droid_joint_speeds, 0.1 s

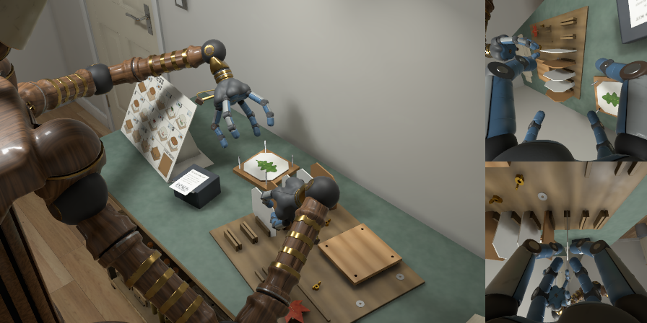R joints 80 54 -75 111 96 -87 -97, 602 -308 156, 14 70 -70, -59 63 51, 27, tips 0 -23 179, 23 0 179, 0 23 179, -23 0 179. L joints 33 72 -73 88 105 -76 -5, 714 -43 235, -14 -69 -71, -60 63 -50, 152, tips 0 86 179, 85 0 179, 0 -85 179, -85 0 179. Torso joints 292. Base. Camera -179 -1156 1193, 49 63 -60, 76 -64 -5

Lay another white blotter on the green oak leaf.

[0.02, -0.02, 0.01, 0.00, 0.04, -0.01, -0.09, 0.86, 0.000, 0.000, 0.000, 0.000, 0.000, 0.000, 0.000, 0.000, 0.000, 0.000, 0.000, 0.000, 0.00, 0.00, 0.00, 0.00, 0.00, 0.00, 0.00, 0.22, 0.000, 0.000, 0.000, 0.000, 0.000, 0.000, 0.000, 0.000, 0.000, 0.000, 0.000, 0.000, -0.001, 0.000, 0.000, 0.00]
